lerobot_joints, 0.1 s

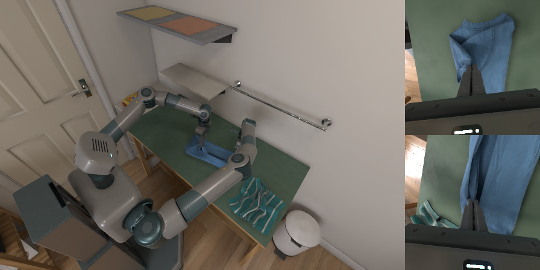R joints 99 17 -113 49 -59 106 -77, 677 -217 44, -47 -6 -88, 84 26 -47, 2. L joints 107 13 -108 80 -63 81 -13, 628 14 72, -15 -4 -99, 95 27 -15, 2. Torso joints 537. Base. Camera 44 -499 995, 52 45 -73, 67 -75 2
{"right_j1.pos": 98.7, "right_j2.pos": 16.7, "right_j3.pos": -113.4, "right_j4.pos": 48.8, "right_j5.pos": -59.5, "right_j6.pos": 106.4, "right_j7.pos": -76.5, "right_grip.pos": 2, "left_j1.pos": 106.8, "left_j2.pos": 13.0, "left_j3.pos": -108.5, "left_j4.pos": 80.0, "left_j5.pos": -62.6, "left_j6.pos": 80.7, "left_j7.pos": -13.2, "left_grip.pos": 2, "t1.pos": 536.9, "forward.pos": 0.0, "left.pos": 0.0, "turn_left.pos": 0.0}

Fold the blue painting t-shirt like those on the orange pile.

{"right_j1.pos": 96.6, "right_j2.pos": 13.0, "right_j3.pos": -114.2, "right_j4.pos": 40.7, "right_j5.pos": -59.7, "right_j6.pos": 110.2, "right_j7.pos": -80.2, "right_grip.pos": 0, "left_j1.pos": 105.0, "left_j2.pos": 12.4, "left_j3.pos": -108.9, "left_j4.pos": 77.2, "left_j5.pos": -63.0, "left_j6.pos": 80.9, "left_j7.pos": -15.2, "left_grip.pos": 0, "t1.pos": 536.9, "forward.pos": 0.0, "left.pos": 0.0, "turn_left.pos": 0.0}
